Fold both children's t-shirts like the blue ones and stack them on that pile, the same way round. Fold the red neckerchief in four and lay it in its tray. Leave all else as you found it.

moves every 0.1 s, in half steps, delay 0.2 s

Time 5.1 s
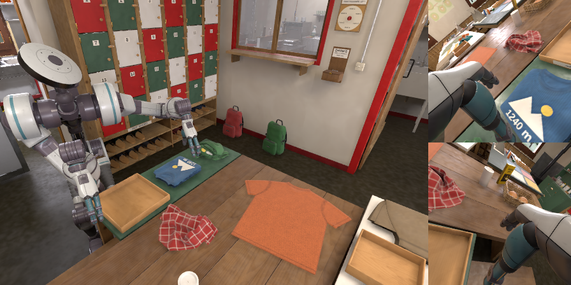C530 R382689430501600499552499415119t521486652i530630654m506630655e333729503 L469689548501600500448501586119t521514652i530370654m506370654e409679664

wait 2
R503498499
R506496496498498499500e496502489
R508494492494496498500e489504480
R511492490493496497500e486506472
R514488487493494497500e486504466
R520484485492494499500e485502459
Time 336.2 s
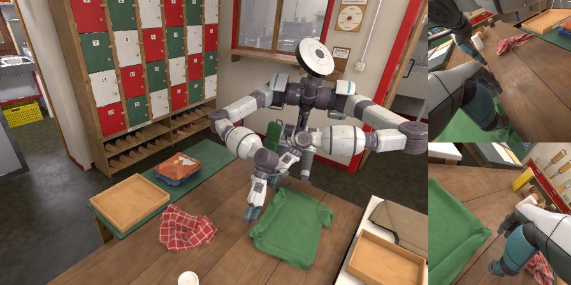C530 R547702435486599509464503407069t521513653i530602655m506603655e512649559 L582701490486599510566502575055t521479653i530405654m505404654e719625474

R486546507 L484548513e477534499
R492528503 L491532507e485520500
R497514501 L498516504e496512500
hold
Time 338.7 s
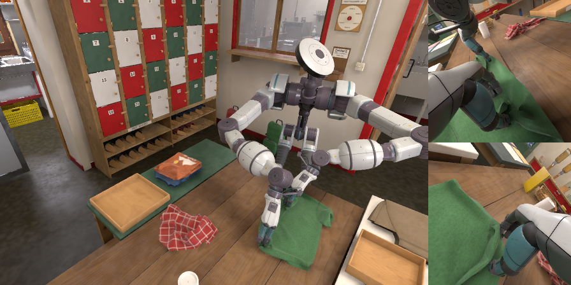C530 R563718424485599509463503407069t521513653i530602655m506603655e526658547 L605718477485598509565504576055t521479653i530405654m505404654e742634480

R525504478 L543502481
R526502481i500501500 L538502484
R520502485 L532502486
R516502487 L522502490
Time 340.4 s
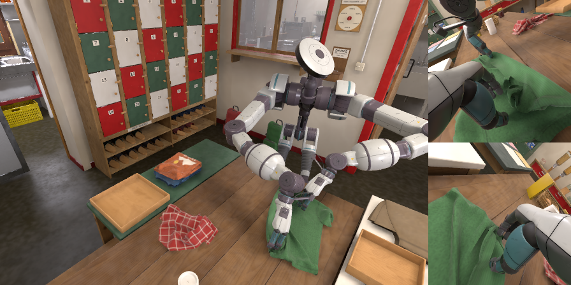C530 R571716417485599509463503407055t521521653i530596655m506596655e534657540 L619716470485598509565504576044t521473653i530409654m505409654e756630486

R481446524497500492500t500499500i500498500m500498500e460478526 L514440497497500492500t500498500
R478448532493500491500t500502500e451484538 L525444498496500489500t501492498i500505499m500504499
R474454539494500489500t500502500i500499500m500499500 L544450495495500487500t500499500i500501500m500502500
R474456545495500487500t500509499i500494499m500498499 L558454492493502486500t500496500i500503500
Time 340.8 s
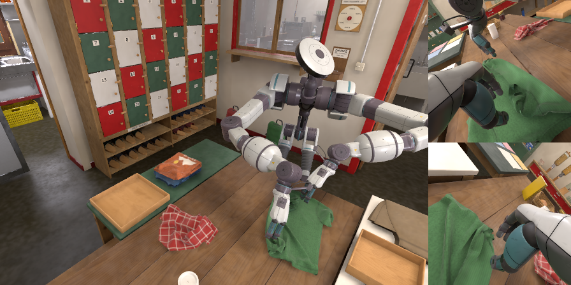C530 R568705420488599507464502407047t521524653i530590655m506591654e528652543 L621703470487599507565503576042t521473653i530411654m505410654e758623487

R473462547494500489500t500501500i500499500m500499500 L567462492494502489500t499504501i500498501
R474472545496500489500t500502500i500498500 L567470492496500489500e547480533
R481480535497500492500t500498501i500503501 L553480494498500490500t500503500
R485488524i500502500 L535490495499500493500
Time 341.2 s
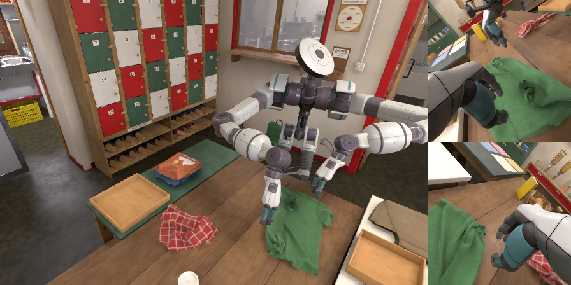C530 R563696429496600502464500407037t522530653i530585654m506588654e517651554 L632693469496600502566501575036t522469653i530413654m505412654e766617492

R491496511501500498500 L517498496
L506500496
L501500498498500499500
hold
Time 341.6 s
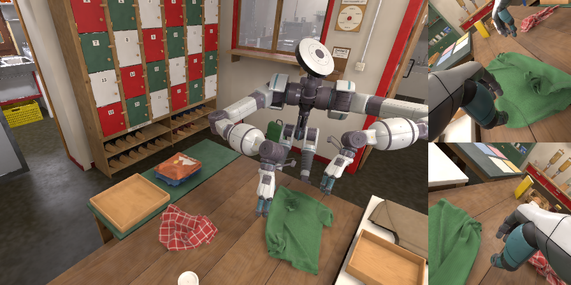C530 R560693435499600500464500407040t521528654i530588655m506588654e512651560 L641691468500600501566499575040t521472653i530412655m505412654e772615496

hold
R507506490500498500500
R515516476498494499500
R529532458498488499500e525510472
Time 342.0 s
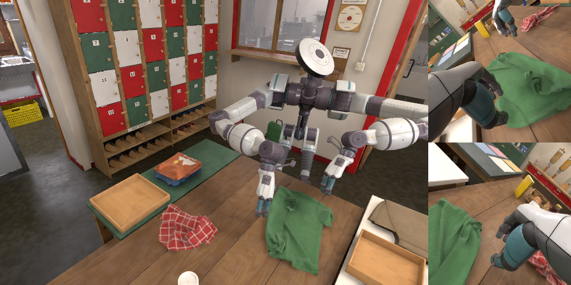C530 R560693435500600500464500407040t521528654i530588654m506588654e512651560 L641690467500600500566500575040t521472653i530412655m505412654e772615496

R537544444496484500500e535514465
R536558446496482500500e535524469
R529566458496480500500e528532481
R516568478496486500500e516534494
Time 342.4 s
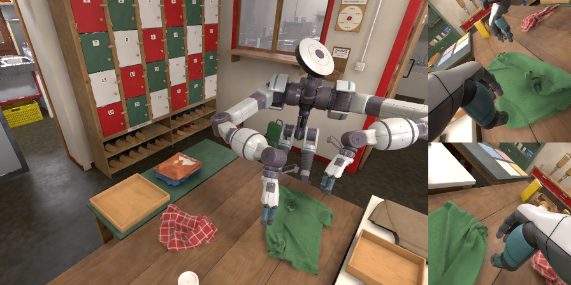C530 R564697428500600500470500405040t521528654i530588654m506588654e517653554 L641691468500600500566500575040t521472653i530412655m505412654e772615496

R503558493496494500500
R500544500
R502528501
R502512501
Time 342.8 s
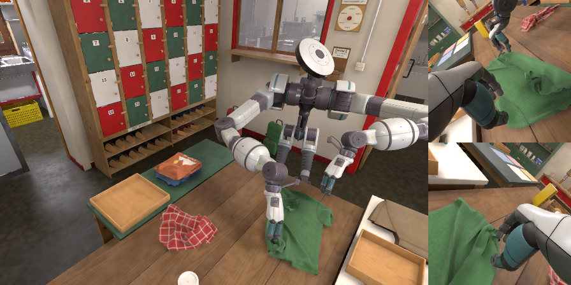C530 R569712421499600497481497402040t521528654i530588654m506588654e521659552 L641691467500600500566500575040t521472653i530412655m505412654e772615496

L500500500
hold
hold
R500504500
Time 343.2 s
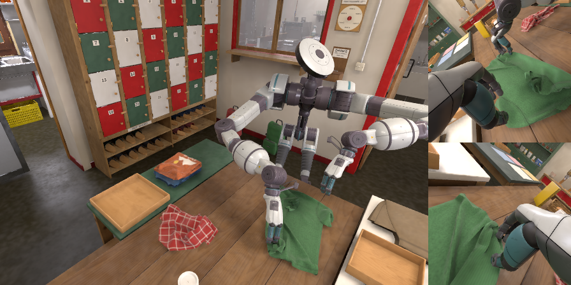C530 R569715421500600497481497402040t521528654i530588654m506588654e522662552 L641691467500600500566500575040t521472653i530412655m505412654e772615496

R501514498
R501522498
R500524500
R497518501
R500510500
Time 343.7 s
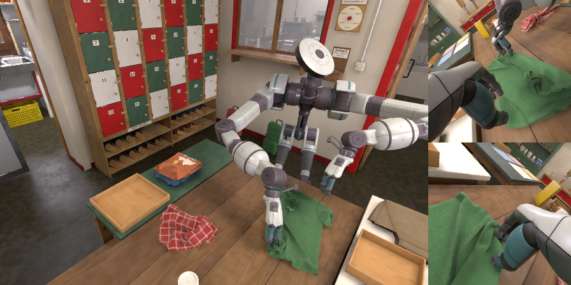C530 R569718421500600497481497402040t521528654i530588654m506588654e522663552 L641690467500600500566500575040t521472653i530412655m505412654e772615496

R500506500
hold
R500504500
R500504500
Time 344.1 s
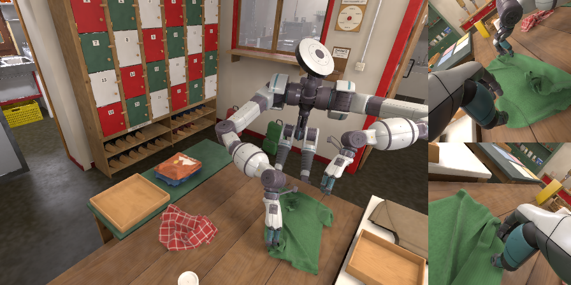C530 R569720421500600497481497402040t521528654i530588654m506588654e523664553 L641690467500600500566500575040t521472653i530412655m505412654e772615496

hold
R500504500t500500499
hold
Ri500499500
Rm500501500
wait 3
R495504502500502500500t500501501
R489504504500506500500
R484504506500510500500
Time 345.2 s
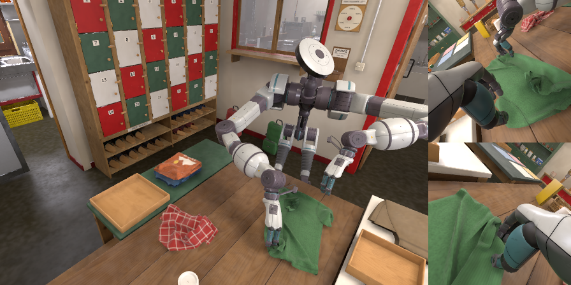C530 R569721421500600497481497402040t521527653i530588654m506588654e523664553 L641690468500600500566500575040t521472653i530412655m505412654e772615496

R479504508500512500500
R475504509500514500500
R472506510500516500500i500500501
R472504510501518503500t500499500
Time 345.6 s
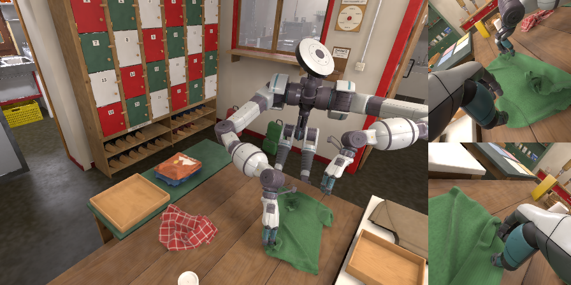C530 R566721422500600497474497404039t522529653i530588654m506589654e522665554 L641690467500600500566500575040t521472653i530412655m505412654e772615496

R472504510501518503500
R472504510499518502500t499498500i500501500
R472504510500516500500
R474504510500514500500
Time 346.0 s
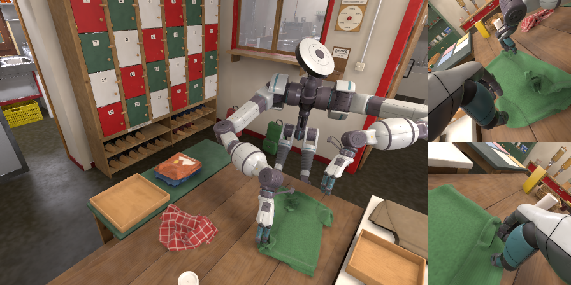C530 R561721424499600497463497407039t522529653i530588655m506589654e521666555 L641690468500600500566500575040t521472653i530412655m505412654e772615496

R479504508499512502500
R487504505501508503500i500500499
R493504501502504501500t498500500
hold
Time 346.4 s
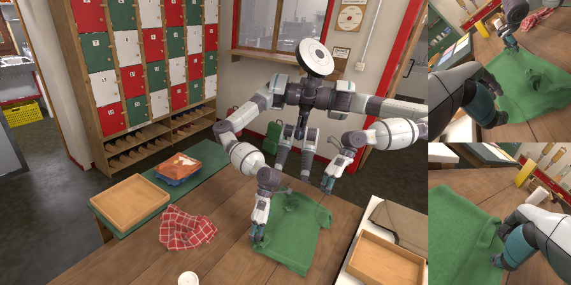C530 R556721426499600496453496412040t522528653i530588655m506589654e520666557 L641690468500600500566500575040t521472653i530412655m505412654e772615496

hold
hold
R500496500t499501499i500501500 L501502498i500502500
R500486500 L502504494t500499500
R505466498t501508499i500497500m500498500 L505508489t500493499i500505499m500502500
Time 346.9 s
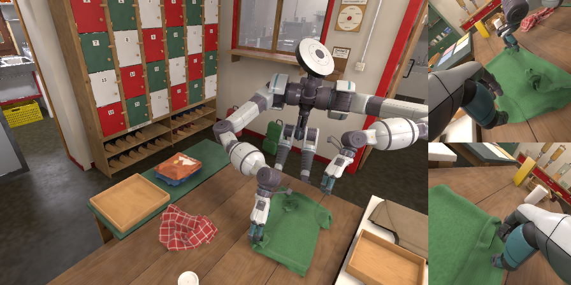C530 R555721426499600497452497412040t521528653i530588654m506589654e520666557 L641690468500600500566500575040t521472653i530412655m505412654e772615496

R511448494t502514498i500492499m500496499 L506512485t500500501i500501500m501500500
R518442488t502517496i500490498m500494498e505472483 L506514481t500495499i500504499m500502499
R522450483t501513497i500491498m500495499e509470478 L507516479t500502500i500498500m500501500
R521470481t499490502i500505501m500501501 L505514483t500501500
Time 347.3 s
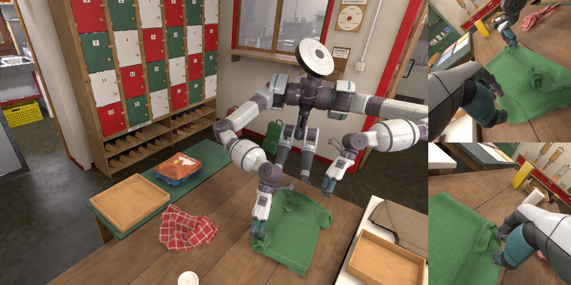C530 R557713425499600497452497412027t522537652i530583654m506586654e520664556 L642692465500600500566500575035t521469653i530415655m506412654e772616496

R511488490
R503500497t499486503i500507502 L499502497
hold
R503500499 L500500500
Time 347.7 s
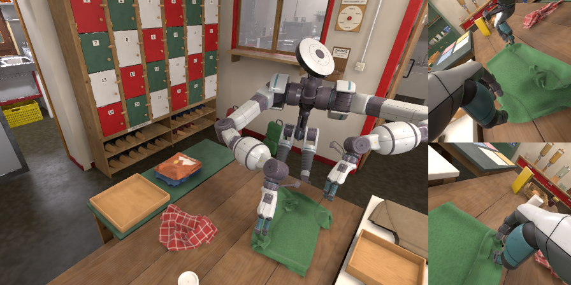C530 R560708422498600497452497412032t521533653i530585654m506585654e522660552 L643695462500600500566500575036t521470653i530414654m506413654e773617496

R508498492 L501500498
R518496479500498500500 L501502494
R531494463 L498504490500498500500
R543494451500496500500 L497506486499498502500
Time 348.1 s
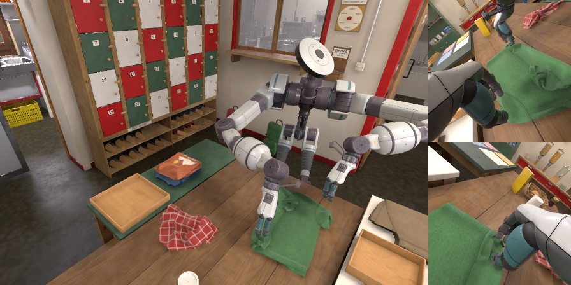C530 R561707421498600497452497412036t521530653i530586655m506586654e522660551 L643695462500600500566500575037t521470653i530414654m506413654e773617496

R552494444500494500500 L498510484499498502500
R554494440e559486449 L499512482497496501500
R555494443497494501500e558484451 L497516481497496501500
R552496446497494501500e558488457 L495518481
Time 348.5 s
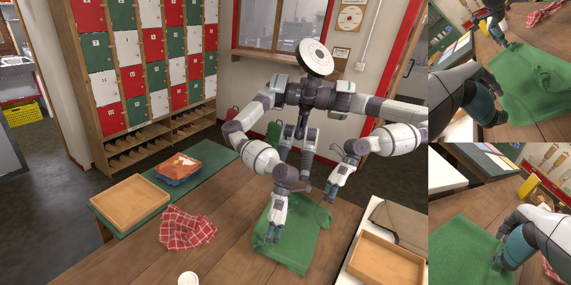C530 R571706411499600498455498411036t521530653i530586655m506586654e532659543 L642696459500600500565500576037t521470653i530414654m506413654e772618496

R547498451498494499500e556492461 L495520482499498502500
R545498456498494499500 L496522483497496503500
R543498462 L497524481
R543502466497496501500 L496526483499498502500
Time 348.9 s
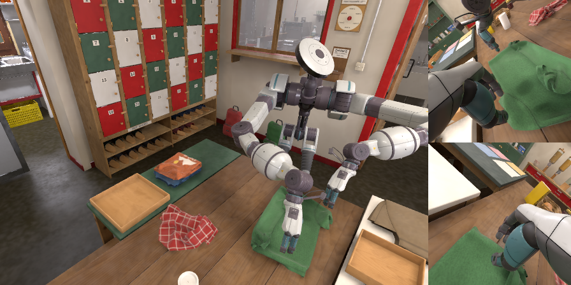C530 R581705400499600498459498409036t521530653i530586655m506586654e544656533 L641700455499600499563502578037t521470653i530414654m506413654e770619494

R539512469 L496528483499498502500
R535524474 L496532483
R528534480 L496532485e486510492
R523538486 L497530488e486506492
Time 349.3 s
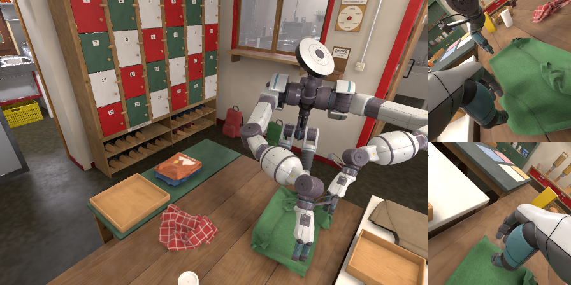C530 R590707393499600497461497408036t521530653i530586655m506586654e555656527 L640706451498600498561503579037t521470653i530414654m506413654e768623493

R515530491 L498520490
R509518495 L499512497
hold
R502500501500498500500 L500500500
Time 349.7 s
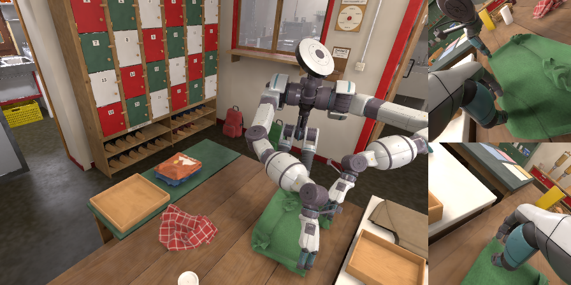C530 R594713390499600497461497408036t521530653i530586655m506586654e562658525 L640711449498600498561503579037t521470653i530414654m506413654e766624492

hold
hold
R500504500500502500500 L500504500
R500512500500508500500 L500516500
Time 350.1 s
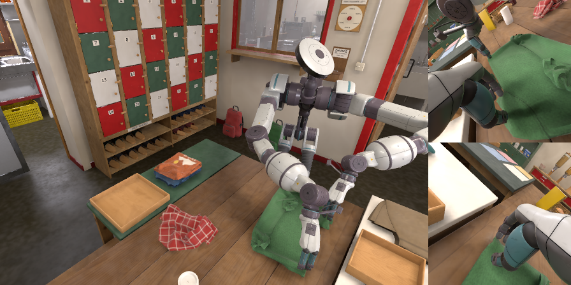C530 R595714390499600497462497408036t521530653i530586655m506586654e563659524 L640711449498600497561504579037t521470653i530414654m506413654e766625492

R501518498500512500500 L499526497
R501522498500512500500 L497530497
R503522499500512500500 L497528497
R503522499500512500500 L496528498
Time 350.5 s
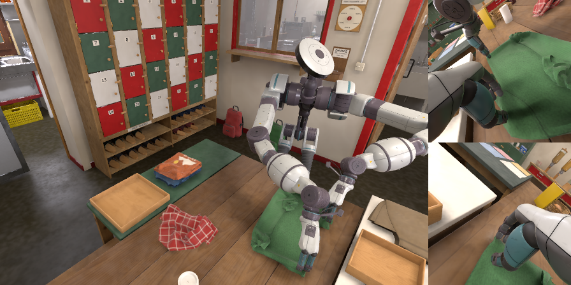C530 R594716390499600497456497410036t521530653i530586655m506586654e564659524 L640715448498600497561503579037t521470653i530414654m506413654e766626491

R503518499499510502500 L498526499
R503514499499506502500 L500516500
R500508500 L501508498
R500504500 L500506500
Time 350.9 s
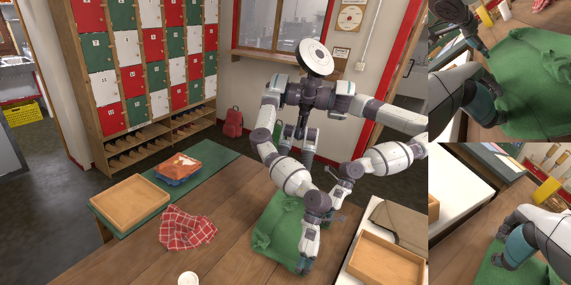C530 R595720389499600497450496414036t521530653i530586655m506586654e568661523 L639721448498600497561503579037t521470653i530414654m506413654e764629490

R500504500 L500506500
R500506500
L501504498
Rm500501500
hold
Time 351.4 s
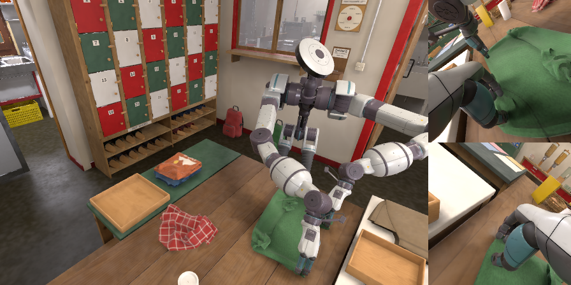C530 R595721389498600497449496414035t521530653i530586655m506586654e569662523 L639721448498600497561504579036t521470653i530414654m506413654e764630490

L500506500
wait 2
Ri500499500 Lt501500500
R499506497t500503500i500496500m500496500 Lt500496500i500503500m500504500
Rt500504500i500495500 Li500504500
R500506500i500495500m500495500 Li500504500m500505500
Rt500504500i500495500m500495500 Lt501496500i500504500m500505500
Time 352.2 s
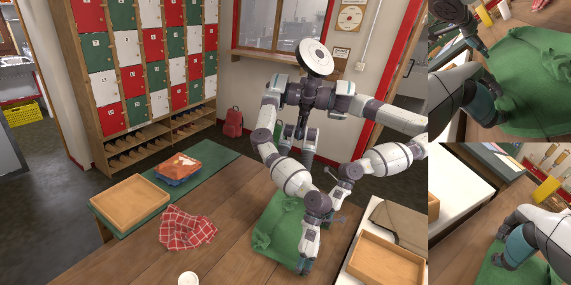C530 R595721389499600497449496414033t521531653i530584655m506585654e569662523 L639722448498600498561503579034t521469653i530415654m506415654e764630490

Rt500504500i500495500m500495500 Lt501496500i500504500m500505500
Rt500504500i500495500m500495500 Li500504500m500505500
R499508497t500504500i500494500m500495500 Lt500496500i500504500m500505500
Rt500505500i500494500m500495500 Lt500496500i500505500m500505500
